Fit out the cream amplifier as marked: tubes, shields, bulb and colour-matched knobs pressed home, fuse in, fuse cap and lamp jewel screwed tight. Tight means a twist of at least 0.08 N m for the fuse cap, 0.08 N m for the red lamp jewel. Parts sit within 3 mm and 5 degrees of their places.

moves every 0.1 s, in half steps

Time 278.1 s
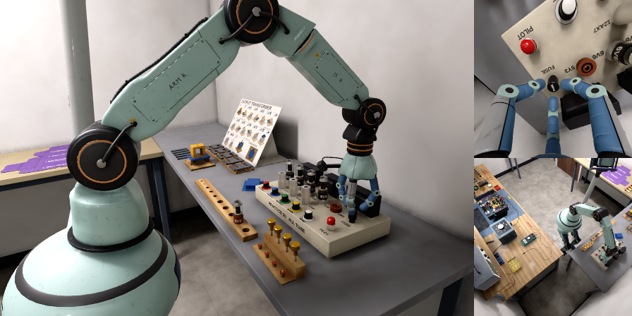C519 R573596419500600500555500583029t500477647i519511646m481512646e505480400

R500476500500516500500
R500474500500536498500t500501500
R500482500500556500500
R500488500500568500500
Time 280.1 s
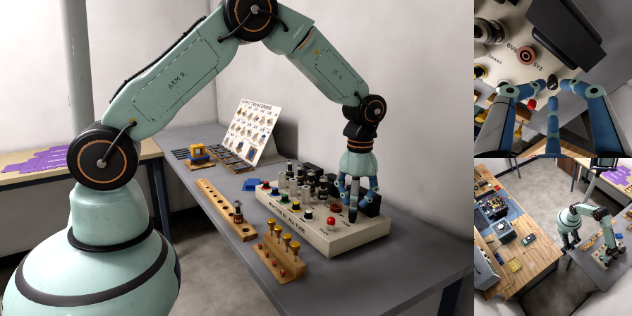C519 R573594419500600500558500419027t500479647i518510646m481511646e505480400

hold
R498506500
R499514502
R499520502
R500520500
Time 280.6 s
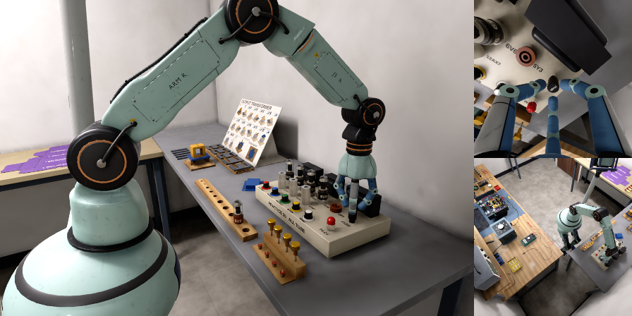C519 R572597419500600500558500419027t500479647i518510646m481511646e505481401

R500516500
R500510500
R500504500
hold
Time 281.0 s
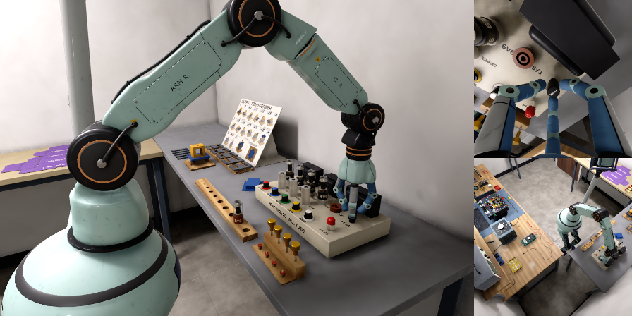C519 R572599419500600500558500419027t500479647i518510646m481511646e506482401

hold
Rt500505500i496498500m504497500
hold
Rt500505500i496498500m504497500
Rt500505500i496498500m501500500
Rt500504498i495497498m505497498
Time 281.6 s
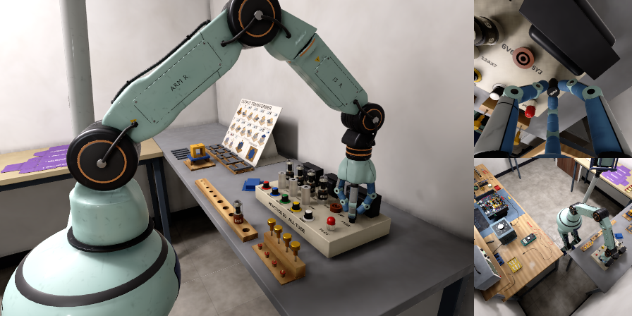C519 R572599419500600500558500419019t500484648i515509647m484509647e506482401

Rt500510495i488493493m513493493
Rt500515491i481489487m520488487
Rt500515491i481489487m520488487
Rt500515492i481489488
Rm520489488
